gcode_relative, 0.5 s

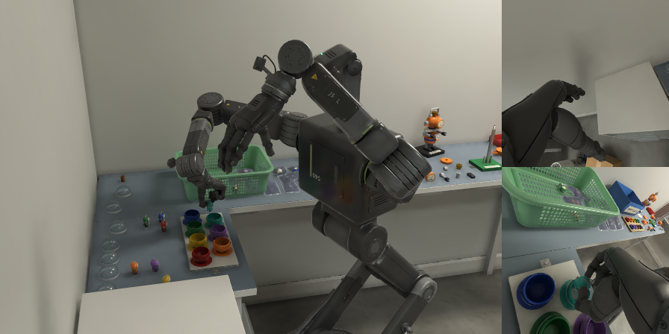R 287 -351 82, 0 -1 -100, -94 -34 0, 8, tips 18 30 106, 18 62 108, 6 44 66, -10 41 59, -21 41 53. L 484 198 516, 0 0 -100, -100 0 0, 96, tips 15 12 123, 21 -106 124, 4 -106 125, -13 -107 122, -28 -104 102. Base. Camera 1013 1034 952, -49 -76 -42, -84 54 0

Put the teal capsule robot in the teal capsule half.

T1 G91 G1 X-6.2 Y13.2 Z-7.1 A-0.3 B-0.2 C3.2 S4.0
T2 G91 G1 X0.4 Y0.2 Z-0.1
